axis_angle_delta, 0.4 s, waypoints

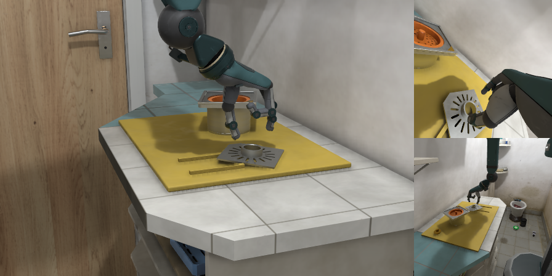R 569 91 917, 12 4 -99, 99 11 12, 34, tips 16 13 124, 15 80 125, 6 44 74. Base. Camera 276 -839 1186, 21 94 -28, 98 -22 -1

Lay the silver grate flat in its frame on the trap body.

position: 0.0 -0.2 -0.2; rotation: 0.64 0.13 -0.76 25.1; thumb: 0.0 0.0 0.0; index: 0.0 0.0 0.0; middle: 0.0 0.0 0.0
